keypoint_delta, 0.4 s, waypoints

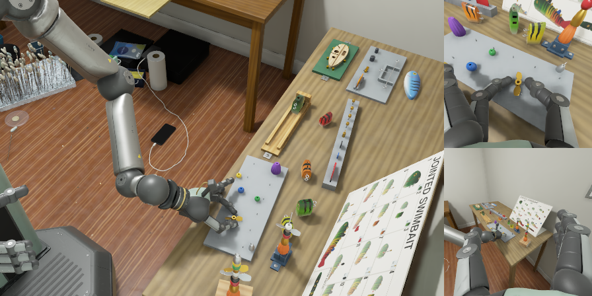R -310 661 416, 93 7 36, 37 -15 -92, 126, tips 0 -75 145, 23 74 147, 0 74 147, -23 74 147. L 54 1050 688, 84 54 4, 5 -1 -100, 21, tips 0 21 145, 23 -102 129, 0 -18 146, -23 -102 129. Base. Camera 1075, 2 75 66, 100 -3 0

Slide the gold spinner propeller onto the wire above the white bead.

R500500500500500500500500500 L500501500498500521501500480t500493500i500500500m500508500r500501500 B500500500
